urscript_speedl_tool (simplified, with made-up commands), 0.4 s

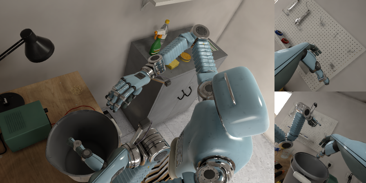R 82 662 451, -26 82 -51, -59 -55 -59, 56, tips 16 81 126, 25 155 127, 7 151 127, -11 155 122, -28 156 103. L -82 464 138, -93 2 36, 36 10 93, 108, tips 16 -23 126, 25 -155 127, 7 -155 127, -11 -156 122, -28 -156 103. Camera 1048, 16 77 62, 98 -20 0

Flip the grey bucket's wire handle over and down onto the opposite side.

right: speedl(in_tool([0.014, -0.101, 0.094, 0.23, -0.16, -0.37]), a=5)
right: rq_move(123)
right: set_thumb([0.000, 0.000, 0.000])
right: set_index([0.000, 0.000, 0.000])
right: set_middle([0.000, 0.000, 0.000])
right: set_ring([0.000, 0.000, 0.000])
right: set_little([0.000, 0.000, 0.000])
left: speedl(in_tool([0.000, 0.000, 0.000, 0.00, 0.00, 0.00]), a=5)
left: rq_move(0)
left: set_thumb([0.000, 0.000, 0.000])
left: set_index([0.000, 0.000, 0.000])
left: set_middle([0.000, 0.000, 0.000])
left: set_ring([0.000, 0.000, 0.000])
left: set_little([0.000, 0.000, 0.000])
